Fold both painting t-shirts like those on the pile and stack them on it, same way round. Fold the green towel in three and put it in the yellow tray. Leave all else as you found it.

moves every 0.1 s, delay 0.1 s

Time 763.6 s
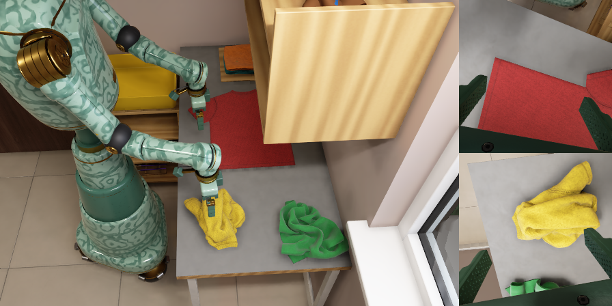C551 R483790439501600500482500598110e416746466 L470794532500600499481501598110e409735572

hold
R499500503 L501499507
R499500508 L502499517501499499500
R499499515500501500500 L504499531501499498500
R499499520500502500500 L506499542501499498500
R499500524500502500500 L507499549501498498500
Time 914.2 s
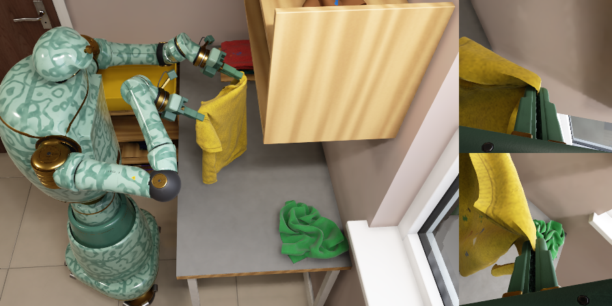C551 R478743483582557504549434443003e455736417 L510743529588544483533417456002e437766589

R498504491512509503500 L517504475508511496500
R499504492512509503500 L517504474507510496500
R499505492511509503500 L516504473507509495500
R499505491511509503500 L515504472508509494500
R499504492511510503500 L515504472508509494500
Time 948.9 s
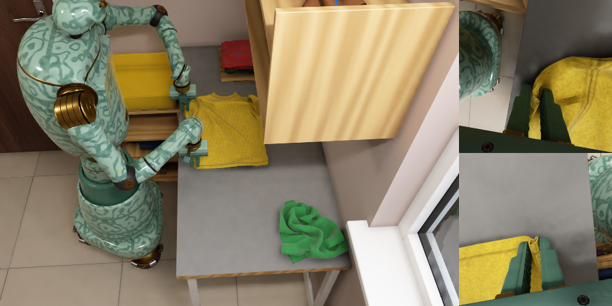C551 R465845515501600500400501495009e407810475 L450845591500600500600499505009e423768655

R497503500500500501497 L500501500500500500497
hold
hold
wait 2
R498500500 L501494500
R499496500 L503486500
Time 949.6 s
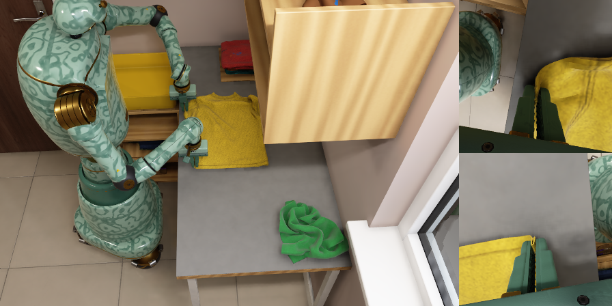C551 R465845515502600500400502495004e407810475 L450845591500600500600500505005e423768655

R502492500 L507478500
R505488500e514493493 L511473500
R508487500 L516473501
R510489500 L520476502
R511490501 L524480502
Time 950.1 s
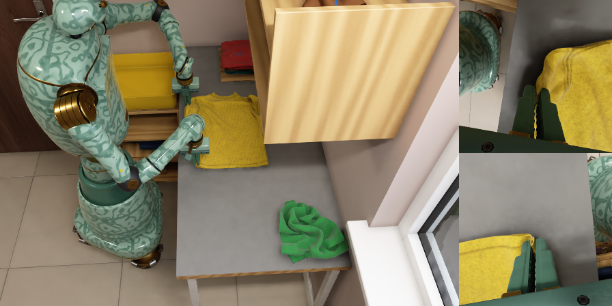C551 R467841515501600500400501495004e412808473 L454834591501600500600499505005e425761656

R513491501 L527482502
R513493501 L529486501
R514494501 L530489502
R514495501 L530495502500500500500
R514498501 L531499503
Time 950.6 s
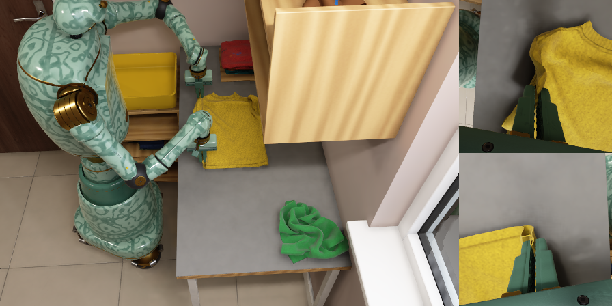C551 R474836515500600500400500495004e419805474 L469825592500600500600500505005e430756652

R515500500 L531503502
R515501500 L531506502
R514503500 L528512502
R511506501 L525517502
R509508501 L520523502
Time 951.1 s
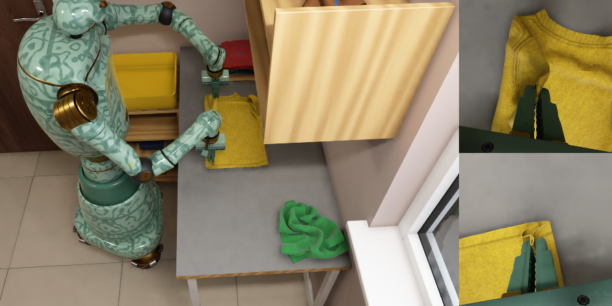C551 R482837515500600500400500495004e423803479 L486828593499600500600501505005e435758643

R507509500 L515526502
R504508500 L509524501
R501507500e499501501 L504518500
Re500500499 L501510500
hold
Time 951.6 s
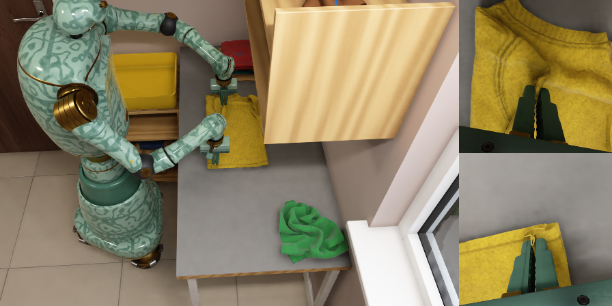C551 R485841516500600500400500496004e423803483 L493839594500600500600500505005e437765635

hold
hold
hold
R502500500500499500522 L503500500500500500522
R505500500 L506500500
R509500501 L511501501
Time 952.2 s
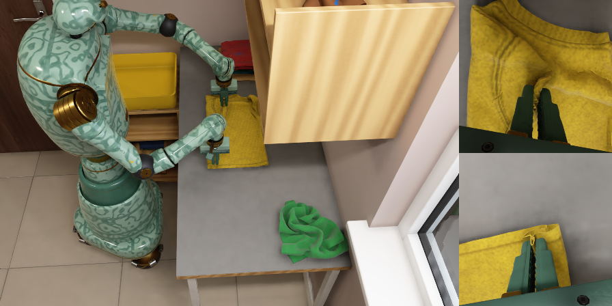C551 R486842516500600500400500495006e423803483 L493840594500600500600500505022e437765634

R511500501 L514501501
R513500501 L516500500
R514499501 L515499499
R515498501e508495515 L513498499
R515497502 L511496500
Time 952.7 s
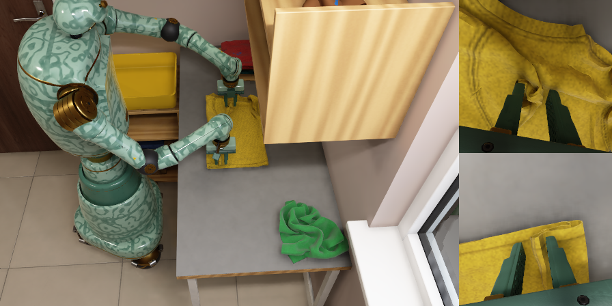C551 R492842516500600500400500495026e427801486 L501841594500600500600500505027e439765627

R513493502 L508491501
R511490502 L505486500
R510488503 L502484499
R509487504 L501484500
R508487504 L500484500
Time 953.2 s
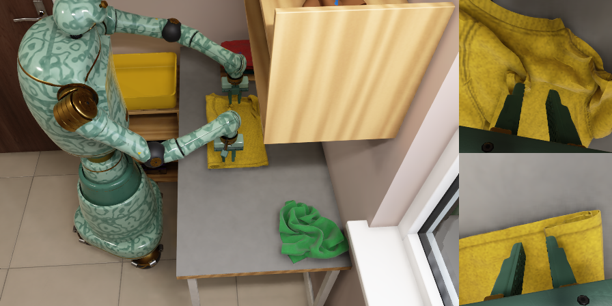C551 R499838517500600500400500495026e433796491 L505836594500600500600500505027e441763624

R508487503 L499483499500499500500
R506488503500499500500 L498483499
R505488504 L498484498
R504490503 L498487498
R503493502 L498491499500499500500
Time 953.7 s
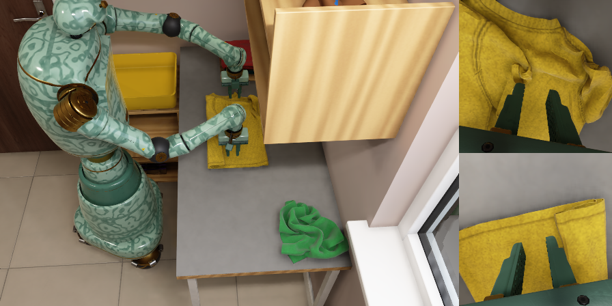C551 R503832519500600500400500494026e437792493 L504827593500600500600500506027e441759627

R501496501 L499495500e501494501
hold
hold
hold
hold
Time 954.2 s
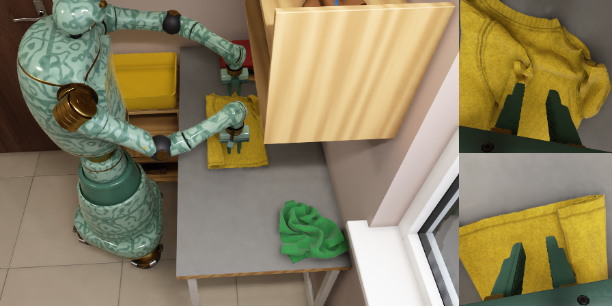C551 R504830520500600500400500494026e438791493 L504825593500600500600500507027e442757628

B502500500
B505500500
B508500499
B512499499
B515499499
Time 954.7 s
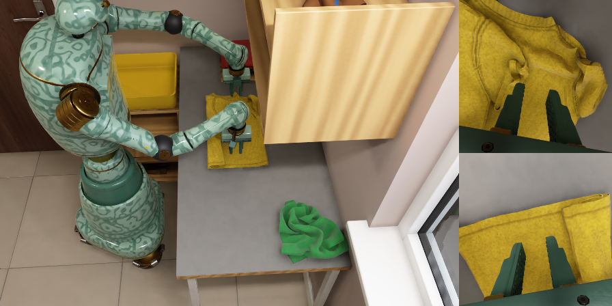C551 R506830520500600500400500494026e440791493 L507825593500600500600500507027e444757628

B517499499
B519499498
B521499498
B523499498
B524498498
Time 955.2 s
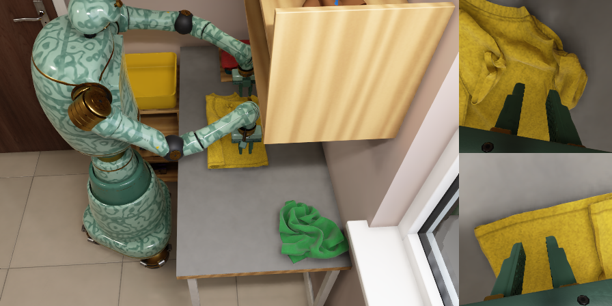C551 R516830519500600500400500494026e449791493 L517825593500600500600500506027e454757628

B523498498
B522499498
B521499498
B519499498
B517499499
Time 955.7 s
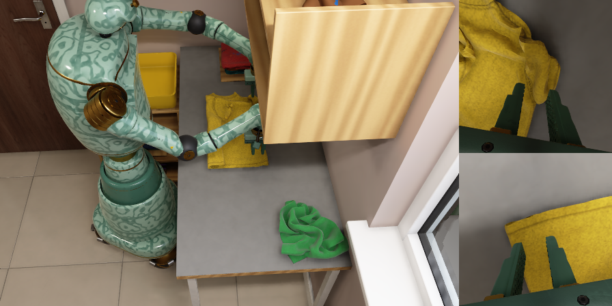C551 R528830519500600500400500495026e461791493 L530825592500600500600500505027e467757628

B515499499
B512499499
B508499499
hold
hold
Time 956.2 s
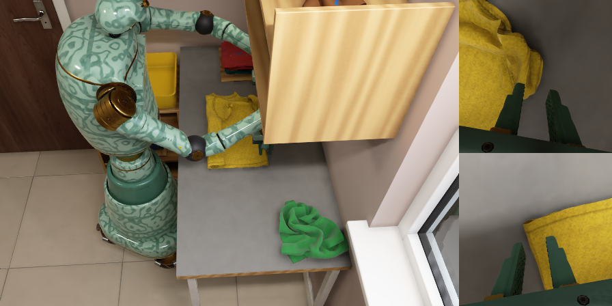C551 R535830518500600500400500496026e468791493 L536825592500600500600500505027e474757628

hold
hold
hold
R500503500500500500510 L500504501500500500503
R500507501 L499510502
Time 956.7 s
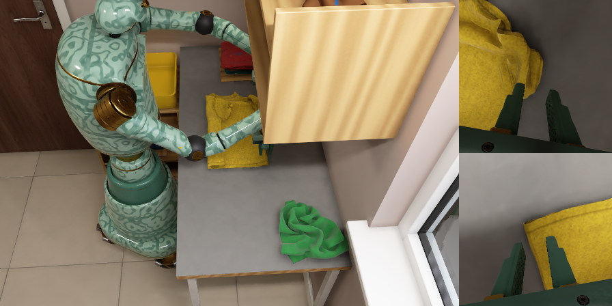C551 R535830518500600500400500496026e468791493 L536825592500600500600500505027e474757628

R500513501 L499516503
R501516501 L500521503
R500518501500499500500 L500523503
R500518501 L500523502
R500518500 L499523501500500500500
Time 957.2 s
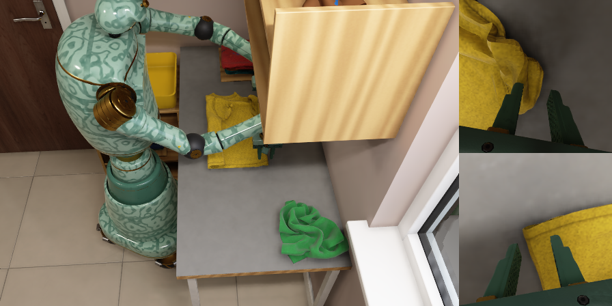C551 R535838518500600500400500495036e467792496 L536835593500600500600500505030e473762625

R500516500 L499522501
R499513500 L499518500
R499510500 L500513500
R499505500 L500506500
hold
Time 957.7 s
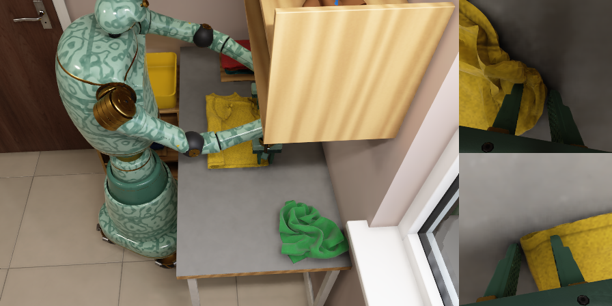C551 R535845518500600500400500495036e465792499 L536845593500600500600500505030e473767620

L500502500
hold
hold
R499502500500500500497 L500502500500500500497
hold
R500502500500500500497 L500502500500500499497
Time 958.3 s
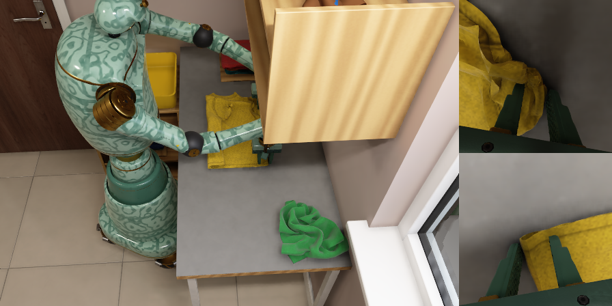C551 R535845519500600500400500495033e465792499 L536845593499600500600501505027e473767619

hold
R501502500500500500497 L500502501500500500497
hold
R501502500500500499497 L501502500500500500497
hold
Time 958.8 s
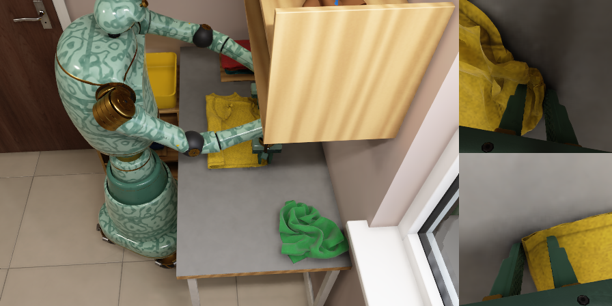C551 R535845519499600500400499495025e466792499 L536845593499600500600501505019e473767619

R501502499500500499497 L501501500500500499497
hold
R501502500500500500497 L501502501500500499497
hold
R501502499500500499497 L500501501500500500497
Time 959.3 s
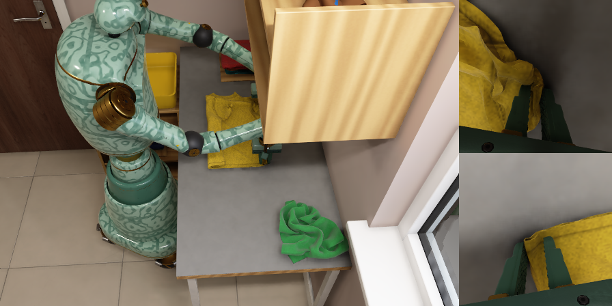C551 R535845519499600500400499495021e466792499 L536845593500600500600500505014e473767620

hold
R500502499500500500497 L501501500500500500497
hold
R501502499500500499497 L500501500500500500497
hold
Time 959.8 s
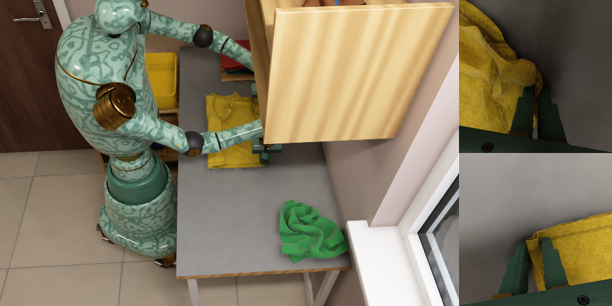C551 R535845519499600500400499495014e466792499 L536845593500600500600500505003e473767619

R501502499500500499497
hold
R501502499500500500497
L500500500500500500508
R501502499500500499497
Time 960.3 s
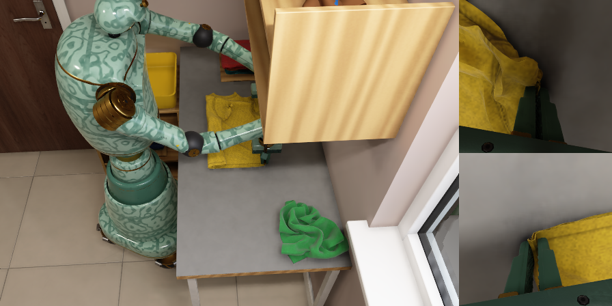C551 R535845519499600500400499495008e465792499 L536845593500600500600500505003e472767619

hold
hold
hold
R500499499 L502495501500500500490
R500495499 L504488501
R498490499 L502478502
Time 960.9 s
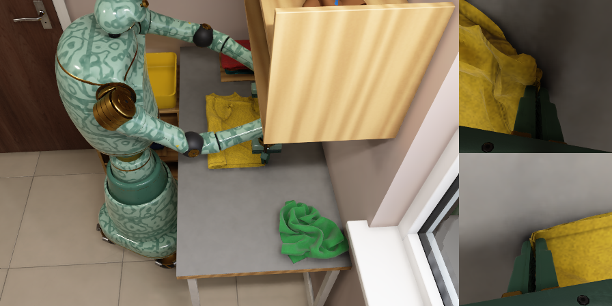C551 R535845519500600500400500495004e465793499 L537844594500600500600500505003e473767620

R495486499e497503499 L498472502
R491486499 L491471502
R489488500 L485474502e497485528
R487491499 L479478502
R487492499 L475482502
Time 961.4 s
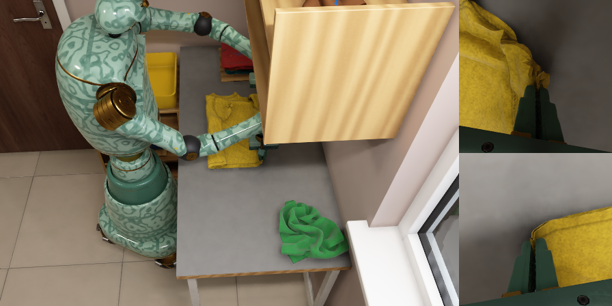C551 R531838518501600500400501495004e463795497 L533830595501600500600499505003e472761630

R486493498 L472486502
R486495498 L471490501
R488497498 L476495500
R491499499500500501500 L482498500
L490499500
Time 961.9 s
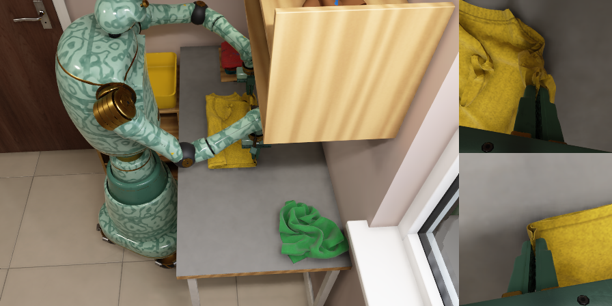C551 R524836518501600500400501495003e459799492 L520824596500600500600500505003e468757644

hold
hold
hold
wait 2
R496499500 L494500499
R493500500 L487502498
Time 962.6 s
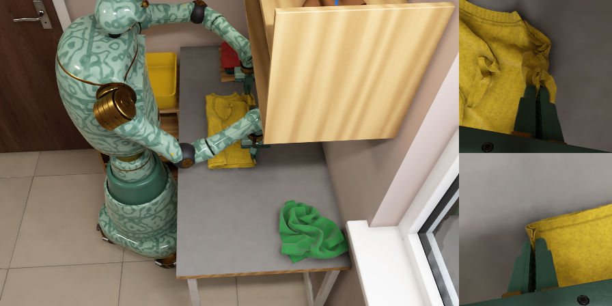C551 R524836517500600500400500495003e459799492 L518824596500600500600500505003e467756645

R489501499 L479504497
R486502499 L474507497
R485504499 L474512497
R485506499 L476516495
R486508499 L478519495
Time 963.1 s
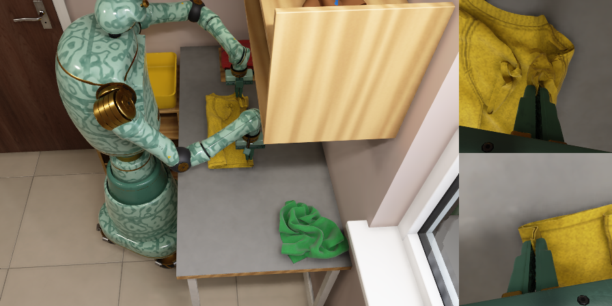C551 R518837517500600500400500495003e454803489 L507828594500600500600500505003e463758650

R488509499 L480520495
R491509500 L485517496
R494507500e494503498 L491512498
R497504499 L495507499
hold
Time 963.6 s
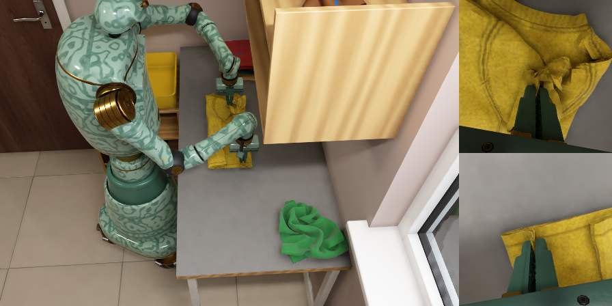C551 R513841517500600500400500495004e449806488 L499837592500600500600500505003e460763651

hold
hold
R496500500500500500523 L497500500500500500523
R491500500 L494500499
R486500499 L491499499
R483500499 L489498500
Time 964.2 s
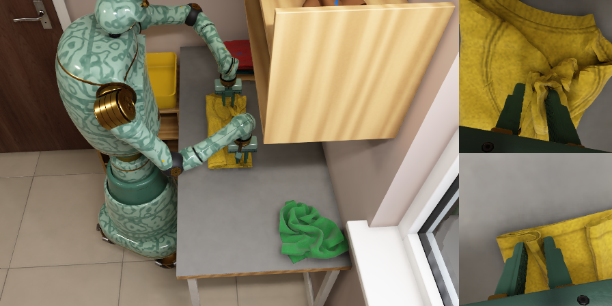C551 R511842517500600500400500495027e447807487 L497838592500600500600500505026e460764652

R482499499500499500500 L490498500
R483497498 L492496500
R486493498500497500500 L495490501
R490489497500495500500 L498485503
R492487496500494501500 L499483504
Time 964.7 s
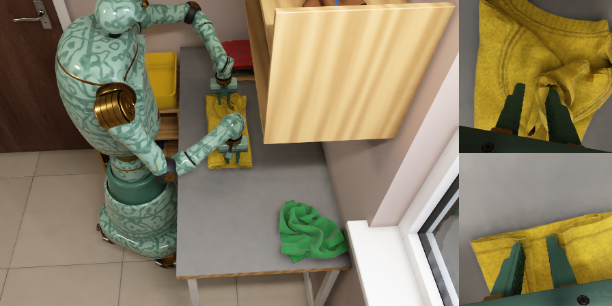C551 R502840516501600500400501493027e442809482 L493835592500600500600500505026e459763654

R493487495500494501500 L499482504
R492488495500492501500 L501482506
R491489496500490501500 L503484507
R492489495500490500500 L505484507
R493489494500491500500 L506485508
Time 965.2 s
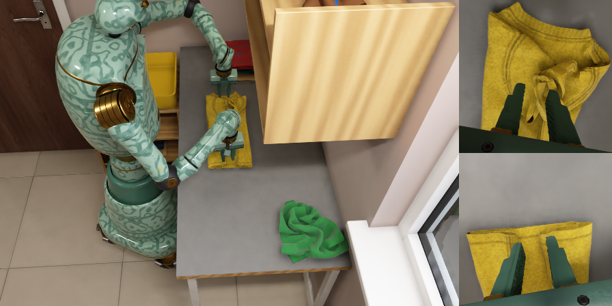C551 R498834514500600500402500479027e446806472 L493826595500600500600500505026e458757657

R493491494501491500500 L507486508
R493492495501491501500 L508487509
R494494496500493501500 L507490507
R496495497500495500500 L506493505
L503497503
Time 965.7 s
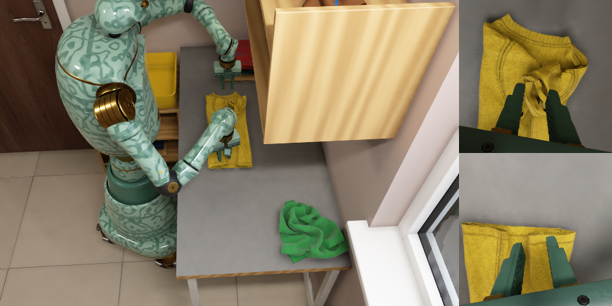C551 R494829511500600500407500463027e447803464 L497819599500600500600500504026e458753659

R499499499
hold
hold
L501503498500500500507
L503507495
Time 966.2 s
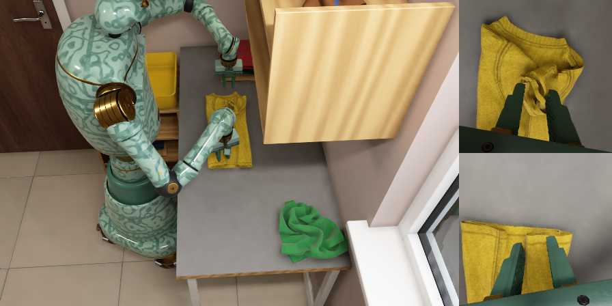C551 R494829511500600500408500461027e447803463 L498819600500600500600500505026e458752659

L506512492
L508516489
L509517489
L509516489
L507513491500500499500
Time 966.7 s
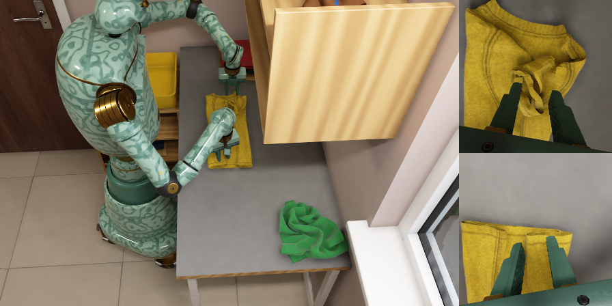C551 R494829511500600500408500461027e447803463 L502826595499600500600501505033e461757654

L505509494
L502504497
L501501499
hold
hold
L497502500500500500496
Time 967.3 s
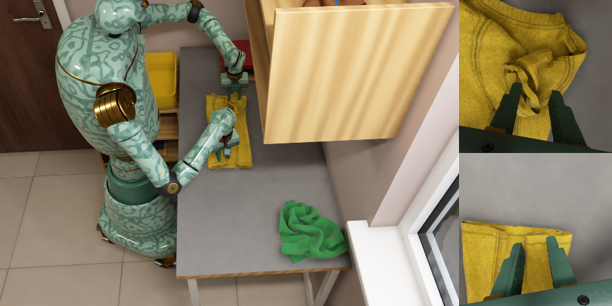C551 R494829511500600500408500461027e447803463 L504830593500600500600500505033e462760651

L495505500
L493509500
L493512500
L495515500
L497515500
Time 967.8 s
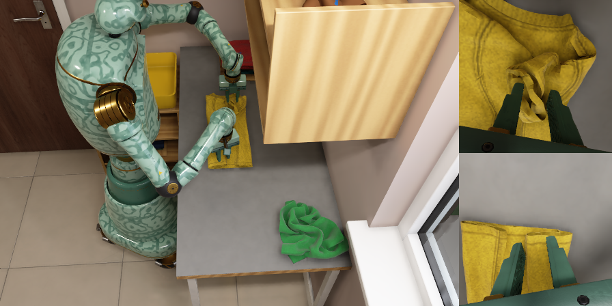C551 R494829511500600500408500461027e447803463 L502834593500600500600500505029e461762651

L498512500
L499509500
L500504500
hold
L500500500
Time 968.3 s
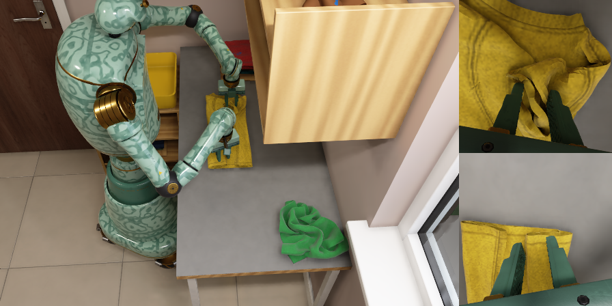C551 R494829511500600500408500461027e447803463 L501840593500600500600500505029e461765650

hold
L499500500500500500497
hold
L500499500500500500497
L500499500
L500499500500500500497
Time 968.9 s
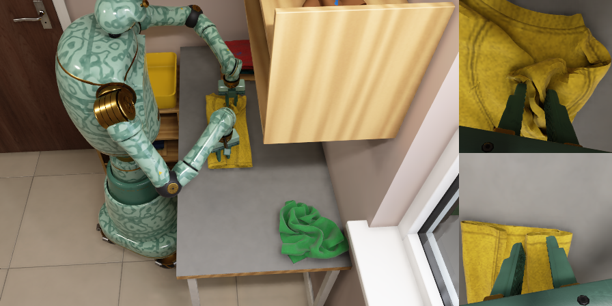C551 R494829511500600500408500461027e447803463 L501840593500600500600500505023e461765650

hold
L500500500500500500497
hold
L499500500500500500497
hold
